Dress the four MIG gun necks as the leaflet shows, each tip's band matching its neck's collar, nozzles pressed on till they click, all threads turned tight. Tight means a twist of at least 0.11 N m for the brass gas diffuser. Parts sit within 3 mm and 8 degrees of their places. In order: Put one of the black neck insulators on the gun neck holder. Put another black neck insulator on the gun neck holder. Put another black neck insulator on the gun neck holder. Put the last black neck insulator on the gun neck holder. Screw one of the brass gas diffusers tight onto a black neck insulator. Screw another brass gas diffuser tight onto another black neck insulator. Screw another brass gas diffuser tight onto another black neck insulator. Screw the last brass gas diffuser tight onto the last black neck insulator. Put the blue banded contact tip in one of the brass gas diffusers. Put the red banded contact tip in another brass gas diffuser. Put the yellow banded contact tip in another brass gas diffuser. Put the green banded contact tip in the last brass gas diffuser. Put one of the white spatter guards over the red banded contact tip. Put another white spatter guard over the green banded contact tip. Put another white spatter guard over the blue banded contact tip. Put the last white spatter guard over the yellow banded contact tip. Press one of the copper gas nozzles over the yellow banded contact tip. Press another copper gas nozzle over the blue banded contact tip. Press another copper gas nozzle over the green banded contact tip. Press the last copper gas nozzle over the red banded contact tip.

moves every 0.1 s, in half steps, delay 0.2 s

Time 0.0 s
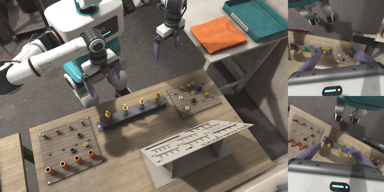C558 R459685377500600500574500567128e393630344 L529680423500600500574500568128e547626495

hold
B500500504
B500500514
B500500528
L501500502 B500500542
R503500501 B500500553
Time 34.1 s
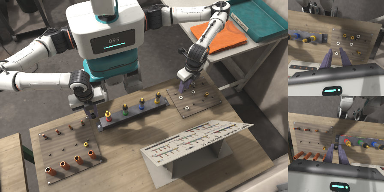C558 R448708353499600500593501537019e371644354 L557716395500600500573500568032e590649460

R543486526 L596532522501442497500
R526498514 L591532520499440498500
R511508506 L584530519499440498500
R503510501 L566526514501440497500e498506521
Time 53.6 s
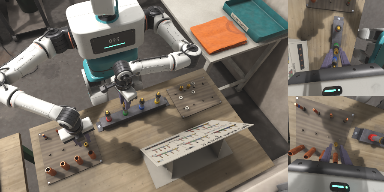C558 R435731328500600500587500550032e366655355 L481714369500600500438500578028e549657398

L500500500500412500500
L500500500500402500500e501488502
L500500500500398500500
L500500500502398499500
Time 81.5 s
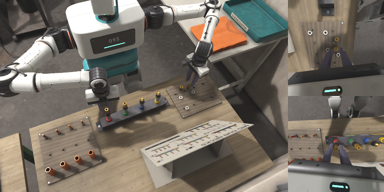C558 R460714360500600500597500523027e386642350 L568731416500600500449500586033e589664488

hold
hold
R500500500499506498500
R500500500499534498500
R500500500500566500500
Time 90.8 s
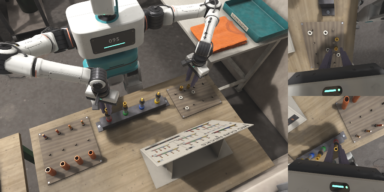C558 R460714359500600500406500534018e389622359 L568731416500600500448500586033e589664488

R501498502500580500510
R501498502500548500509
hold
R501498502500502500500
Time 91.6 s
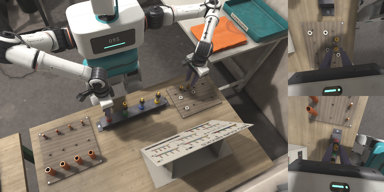C558 R460714360500600500456500590027e392615363 L568731416500600500449500586033e589664488

R500500500500428500500
R500500500500406500500
R500500500500396500500
R500500500500390500500
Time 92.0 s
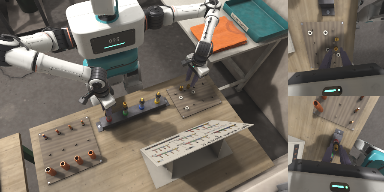C558 R460714360500600500433500574027e390618361 L568731416500600500449500586033e589664488

R500502500500390500500e493524485
R500502500500390500500
R500500500500390500500
R500500500500390500500
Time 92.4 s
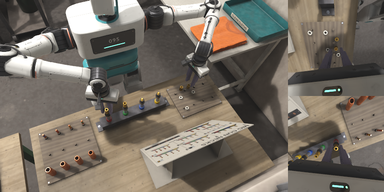C558 R460714360500600500400500503027e388624357 L568731416500600500448500586033e589664488

R499500498500390500500e494520492
R500500500500390500500
R500500500500390500500
R500500500500390500500
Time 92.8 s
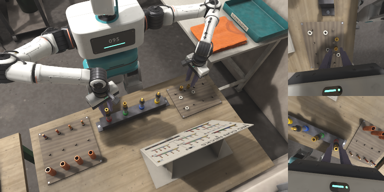C558 R460714359500600500430500428027e387630355 L568731416500600500448500586033e589664488

R500500500500390500500e497516493
R500500500500390500500
R500500500500390500500
R500500500500390500500e499518494
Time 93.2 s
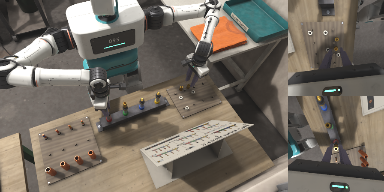C558 R460714359500600500506500400027e386634353 L568731416500600500448500586033e589664488

R500500500500390500500
R501500502500390500500
R500500500500390500500e500514496
R500500500500390500500
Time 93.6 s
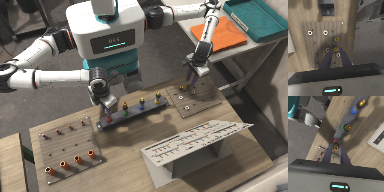C558 R460714359500600500578500437027e386638351 L568731416500600500448500586033e589664488

R500500500500390500500
R500502500500398500500
R500500500500414500500e501508497
R500500500498448501500
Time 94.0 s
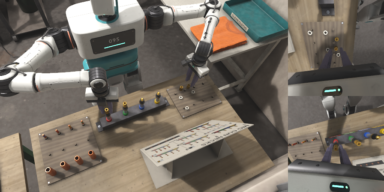C558 R460714360500600500599500515027e385642350 L568731416500600500449500586033e589664488

hold
hold
R500500500500500500473
hold
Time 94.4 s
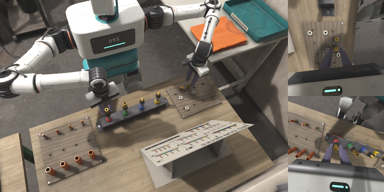C558 R460714360500600500584500554027e385644349 L568731416500600500448500586033e589664488

hold
hold
hold
hold
hold
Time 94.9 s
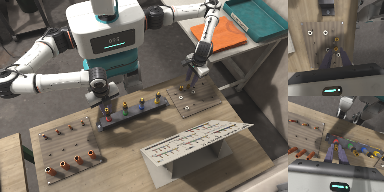C558 R460714360500600500584500554018e385644349 L568731416500600500449500586033e589664488

hold
R500500500500534500500
R500500500502570499500
R500500500502590499500e500486504
R500500500500598500500
R500500500500602500500
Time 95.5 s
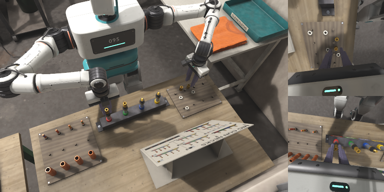C558 R460714360500600500595500531018e385643350 L568731416500600500448500586033e589664488

R500500500500602500500e501482506
R500500500500602500500
R500500500500604500500
R500500500500604500500
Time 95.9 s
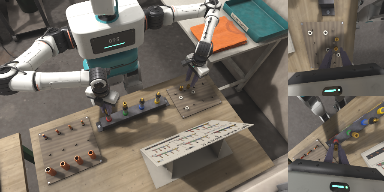C558 R460714360500600500591500458018e386639351 L568731416500600500448500586033e589664488

R500500500500602500500e503480507
R500500500500602500500
R500498500500602500500
R500498500500602500500e502478508
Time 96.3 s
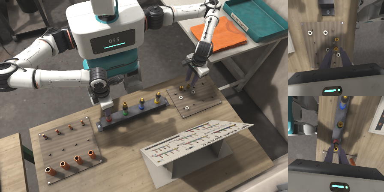C558 R460714359500600500535500406018e386636352 L568731416500600500448500586033e589664488

R500498500500602500500
R500498500500602500500
R500498500500602500500e503478512
R500498500500604500500
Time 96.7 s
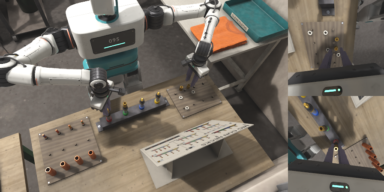C558 R460714359500600500460500408018e387632353 L568731416500600500448500586033e589664488

R500498500500604500500
R501498502500602500500
R501498502500602500500e507472515
R501498502500602500500
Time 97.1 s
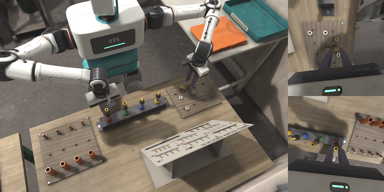C558 R460714359500600500407500463018e387627356 L568731416500600500449500586033e589664488

R501498502500600500500
R501498502500594500500
R501498502500582500500
R501498502500550500500
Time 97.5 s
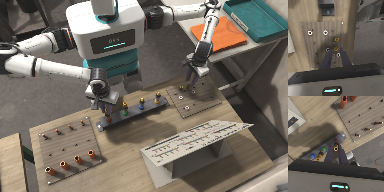C558 R460714359500600500407500538018e389622359 L568731416500600500448500586033e589664488

R500498500
hold
hold
hold
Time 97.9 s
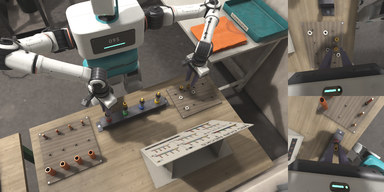C558 R460714360500600500428500570018e390619360 L568731416500600500448500586033e589664488

hold
R499496498
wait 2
R499496498500536500500e505482511
R499496498500566500500
R500496500498550501500
hold
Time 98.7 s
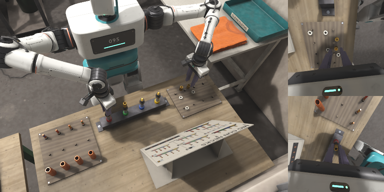C558 R460714359500600501442500581018e390618361 L568731416500600500449500586033e589664488

R501496502500502500500
hold
L500502500
L500510500
L501520502
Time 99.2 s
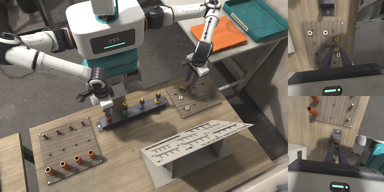C558 R460714359500600500455500589017e391616362 L568731416500600500449500586033e589664488

L501532502
L501538502
L500536500
L500530500
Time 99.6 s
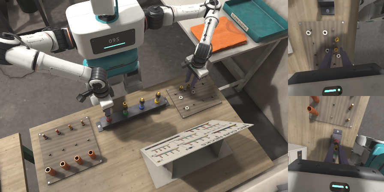C558 R460714359500600500455500589017e391616362 L568735416500600500448499586033e589664488

L500520500
L500510500
L500504500
hold
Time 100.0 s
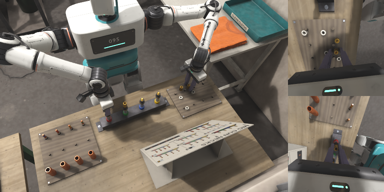C558 R460714359500600500455500589017e392616362 L568742416500600501448499586033e590665487

hold
R501496502500500500513 L501500502499500498467
hold
hold
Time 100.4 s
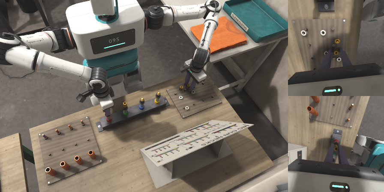C558 R460714359500600500455500589017e392616362 L568742416500600500449500586033e590665487

L500500500
hold
hold
R499502498
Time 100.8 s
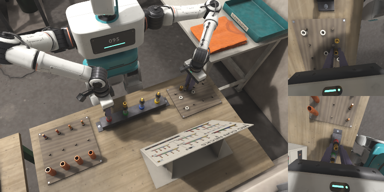C558 R460714360500600500455500589030e392616363 L568742416501600500448500586018e590665487

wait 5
R500502500
hold
hold
hold
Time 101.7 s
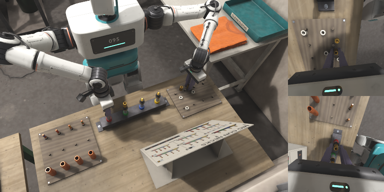C558 R460714359500600500455500589030e392616362 L568742416501600500448500586018e590665487

R500482500 L500486500
R497464499 L500470500
R482452495 L495448498
R462452489500498500496 L489430494501500502500
